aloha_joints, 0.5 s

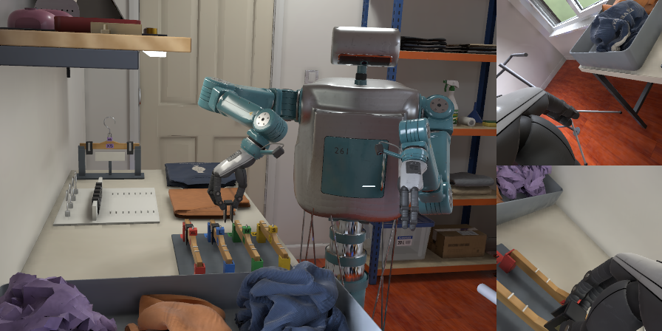R joints 111 40 -109 91 67 -96 119, 575 -316 168, 0 0 -100, 37 -93 0, 16, tips 15 30 124, 24 61 126, 6 62 125. L joints 47 0 -21 110 0 -111 21, 545 118 164, 0 0 -100, -100 0 0, 96, tips 15 12 123, 21 -106 124, 4 -106 125. Torso joints 274. Base. Camera 1859 -55 548, -96 -16 -21, -17 98 4
[0.812, -0.005, -0.361, 1.916, -0.001, -1.930, 0.360, 1.00, 0.015, 0.012, 0.123, 0.021, -0.106, 0.124, 0.004, -0.106, 0.125, 1.932, 0.692, -1.905, 1.585, 1.164, -1.678, 2.069, 0.17, 0.015, 0.030, 0.124, 0.024, 0.061, 0.126, 0.006, 0.062, 0.125, 0.274, 0.000, 0.000, 0.000]

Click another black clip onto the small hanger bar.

[0.813, -0.005, -0.361, 1.917, 0.000, -1.931, 0.361, 1.00, 0.015, 0.012, 0.123, 0.021, -0.106, 0.124, 0.004, -0.106, 0.125, 1.858, 0.368, -1.858, 1.445, 1.228, -1.753, 2.242, 0.02, 0.016, 0.040, 0.122, 0.023, 0.055, 0.124, 0.006, 0.059, 0.124, 0.273, 0.000, 0.000, 0.000]
